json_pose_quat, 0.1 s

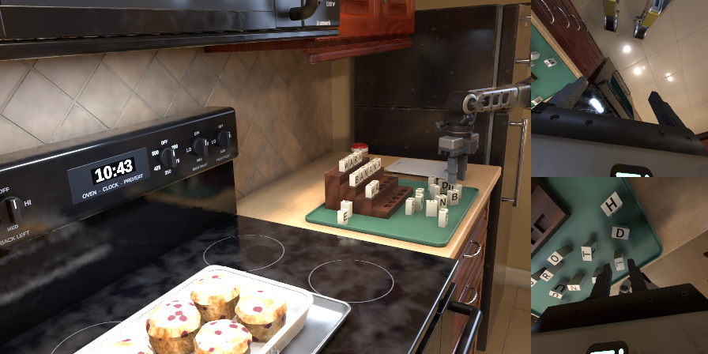R 204 -441 65, 0 0 -100, -95 -30 0, 29. L 280 -12 276, 0 0 -100, 0 100 0, 110. Camera 1006 612 470, -22 -93 -29, -97 25 -6
{"right": {"position": [0.204, -0.441, 0.065], "rotation": [0.001, 0.806, -0.592, -0.001], "gripper": 0.029}, "left": {"position": [0.280, -0.012, 0.276], "rotation": [0.000, -0.001, 1.000, -0.001], "gripper": 0.110}}

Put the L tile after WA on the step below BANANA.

{"right": {"position": [0.204, -0.441, 0.062]}, "left": {"position": [0.280, -0.011, 0.276], "rotation": [0.000, -0.002, 1.000, -0.001]}}
